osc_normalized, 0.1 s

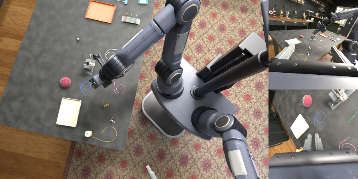R 380 -401 148, 50 -27 -82, -86 -4 -51, 9. L 508 23 236, -24 -97 -7, -96 23 13, 110. Camera 374 -132 960, -14 -14 -98, -72 69 1

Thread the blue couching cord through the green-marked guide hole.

[0.022, -0.009, -0.018, 0.015, 0.026, -0.001, 0.82, 0.000, 0.000, 0.000, 0.000, 0.000, 0.000, -1.00]
